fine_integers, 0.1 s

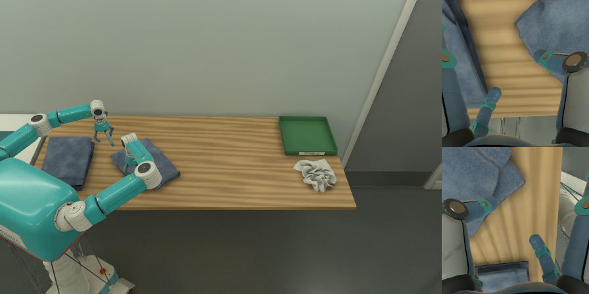R 478 -191 175, -1 -1 -100, -91 42 0, 56, tips 0 -35 123, 92 0 112, 0 34 123, -92 0 112. L 587 107 181, -1 0 -100, 94 -34 -1, 56, tips 0 35 123, 92 0 112, 0 -34 123, -96 0 108. Base. Camera -454 -1123 1643, 64 30 -71, 47 -88 4
47802,-19066,17542,16915,-26361,26,5567,0,-3463,12298,9238,0,11189,0,3443,12303,-9231,0,11195,58658,10698,18057,-25685,-18018,76,5564,0,3481,12298,9183,0,11236,0,-3423,12327,-9609,0,10842,0,0,0

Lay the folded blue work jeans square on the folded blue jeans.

47806,-19104,17095,16909,-26367,19,5587,0,-3464,12263,9623,0,10826,0,3475,12309,-9621,0,10804,58627,10751,17601,-25672,-18034,77,5591,0,3496,12301,9498,0,10933,0,-3465,12260,-9633,0,10820,-24,0,0
